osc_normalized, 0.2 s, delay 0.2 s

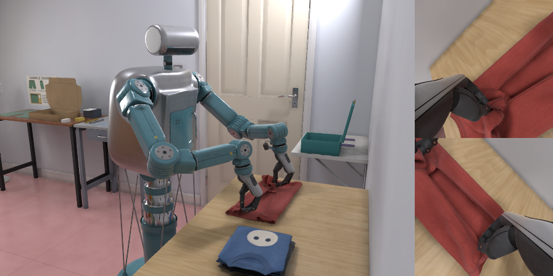R 466 -149 27, -42 0 -91, 91 0 -42, 0, tips 12 44 122, 17 56 125, 3 54 123. L 523 112 37, -43 0 -90, -90 0 43, 0, tips 13 -44 122, 17 -55 124, 4 -53 124. Base. Camera 851 -1298 580, -41 88 -24, 91 42 0

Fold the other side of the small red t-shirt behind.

[0.006, 0.000, -0.001, 0.000, 0.000, 0.000, 1.00, 0.000, 0.000, 0.000, 0.000, 0.000, 0.000, 0.000, 0.000, 0.000, 0.002, 0.001, 0.001, 0.000, 0.000, 0.000, 1.00, 0.000, 0.000, 0.000, 0.000, 0.000, 0.000, 0.000, 0.000, 0.000, 0.000, 0.000, 0.000]
